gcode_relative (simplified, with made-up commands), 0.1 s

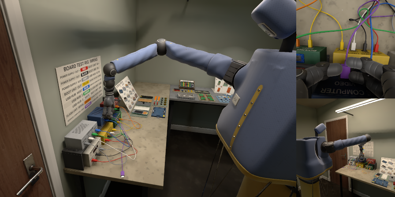R 849 -379 155, 2 0 -100, 8 100 0, 8, tips 0 -18 159, 15 10 161, -15 17 161. Base. Camera 531 623 739, 4 -92 -38, -100 -6 5

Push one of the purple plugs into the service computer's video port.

G91 G1 X-2.7 Y0.7 Z-1.2 A0.0 B0.0 C0.0 S0.0
